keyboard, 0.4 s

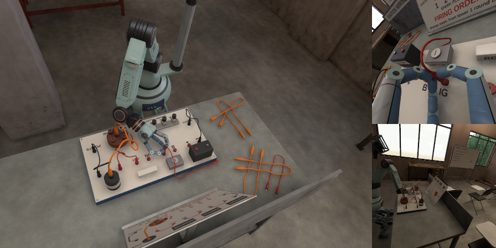R 8 978 603, 79 42 -45, -53 83 -15, 9, tips 0 -12 132, 14 6 134, -10 2 132. Base. Camera 1047, 8 79 61, 99 -10 0

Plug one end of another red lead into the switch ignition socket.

> a3 i5 j8 x9
